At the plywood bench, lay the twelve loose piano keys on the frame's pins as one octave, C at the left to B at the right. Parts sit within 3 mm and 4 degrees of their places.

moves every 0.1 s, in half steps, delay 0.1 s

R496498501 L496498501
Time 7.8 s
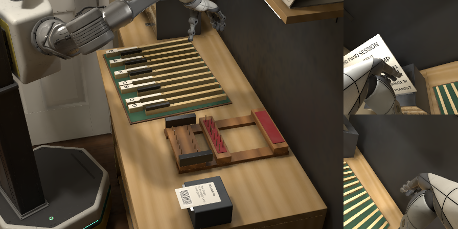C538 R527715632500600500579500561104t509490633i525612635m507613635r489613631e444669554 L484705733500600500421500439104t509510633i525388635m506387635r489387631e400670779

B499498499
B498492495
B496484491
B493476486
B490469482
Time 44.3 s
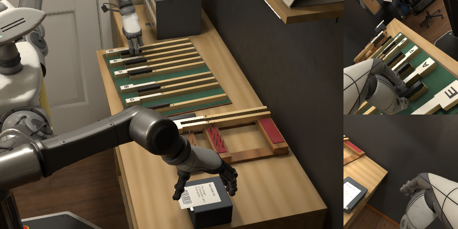C538 R515715453500600500598500521104t509490633i525612635m507613635r489613631e407670417 L461776703510599503471500596007t516462634i526439636m507439635r489457569e373698708

L497468500t501483494i498510496r500500497
L497442500t501483494m499509496r500500497
L500422494t501483494r500500497
L511422473t501483494r500499497
L523436449500500497500t501483494r500499497
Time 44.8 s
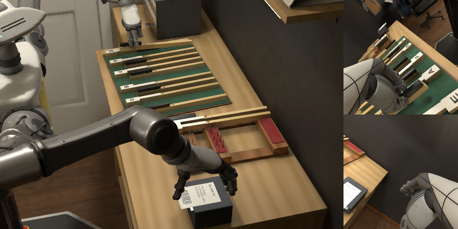C538 R515715453500600500598500521104t509490633i525612635m507613635r489613631e407670417 L462763702510599503471500596006t517461634i526440636m507439635r489457565e371693707

L533462428t501483494r500499497
L540486411500502497500t501483494
L544498406499502496500t501483494r500499498
L542500404499502496500t501483494e538520508
L542498404500502494500t501483494r500498499e545520507
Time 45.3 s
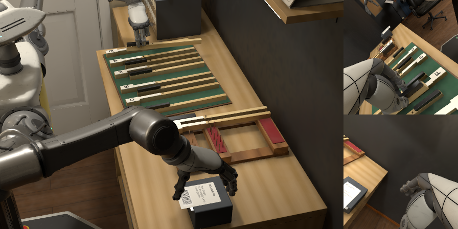C538 R515715453500600500598500521104t509490633i525612635m507613635r489613631e407670417 L472756680512599503472500596006t517461634i526440636m507439635r489455561e378697708

L543496404499502493500t501483494e549524506
L541498406498502494500t501483494e558528504
L542500407499502496500t501483494e567530502
L545498405499502496500t501483494e572532499
L543498404499502493500t501483494e576530494
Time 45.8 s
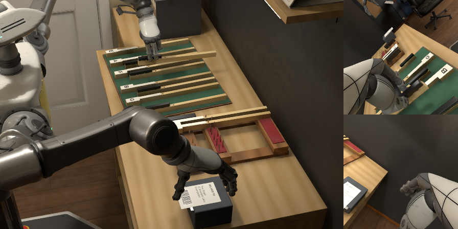C538 R515715453500600500598500521104t509490633i525612635m507613635r489613631e407670417 L485756654515599503474501596006t517461634i526440636m507439635r489453560e394704709

L543500404499502493500t501483494e578528490
L543500404t501483494e585528483
L543498404499502496500t501483494e589530478
L542498407499504493500t501483494e585524473
L542500407t501483494
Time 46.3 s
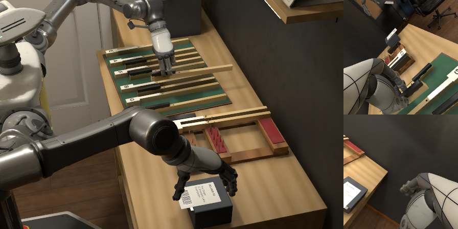C538 R515715452500600500598500521104t509490633i525612635m507613635r489613631e407670417 L497756628519598503476502597006t517461634i526440636m507439635r489453560e417711704

L543500404499502496500t501483494
L544498406499502493500t501483494
L544498406499502493500t501483494
L542498407t501483494
L542502407499502496500t501483494
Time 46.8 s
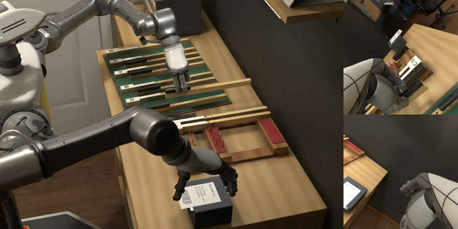C538 R515715452500600500598500521104t509490633i525612635m507613635r489613631e407670417 L509755602522597503478502597006t517461634i526440636m507439635r489453560e441716691

L539504415500502494500t501483494
L533508428t501483494e557508447
Re506500498 L524512448499500496500t501483494
L514510467t501483494
L506506485t501483494m499509495
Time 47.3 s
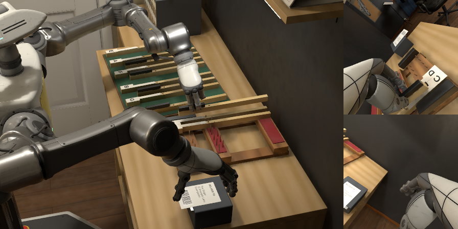C538 R515715452500600500598500521104t509490633i525612635m507613635r489613631e407670417 L519757582524597503479502598006t517461634i526440636m507439635r489453560e455718678

Lt501483494
Lt501483494
Lt501483494
Lt501483494
Lt501483494
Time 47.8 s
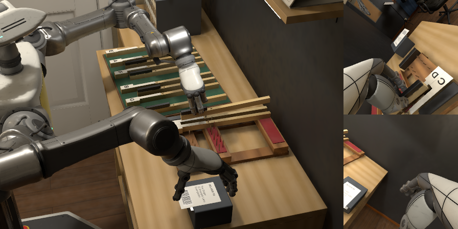C538 R515715452500600500598500521104t509490633i525612635m507613635r489613631e407670417 L519758581525597502479503598006t517462634i526440636m506439635r489453560e455719677

L498498504t501483494m500509496
Lt501483494i498509497
Lt501483494
Lt501483494
Lt501483494
Lt501483494
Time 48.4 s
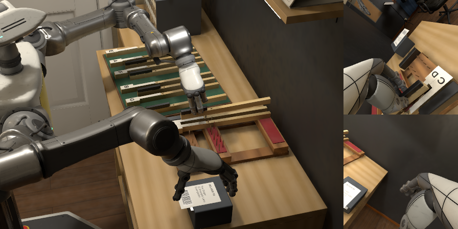C538 R515715452500600500598500521104t509490633i525612635m507613635r489613631e407670417 L519758582525597502479503598006t517462634i527440636m507439635r489453560e455719678

L498502501500498497500t501483494
L497506500498494491500t501483494
L496508498496494493500t501483494
L497506500t501483494
L498508501499500498500t501483494
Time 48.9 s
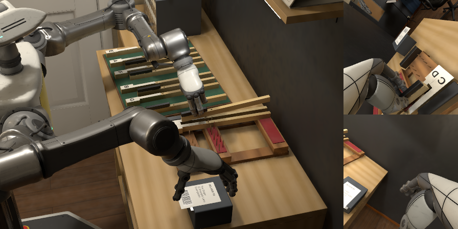C538 R515715452500600500598500521104t509490633i525612635m507613635r489613631e407670417 L519760581529596502476505597006t517462634i527440636m507439635r489453560e454721678

L498508501t501483494
L497508500t501483494
L497510500t501483494
L497510503t501483494
L498508504500500500500t501483494
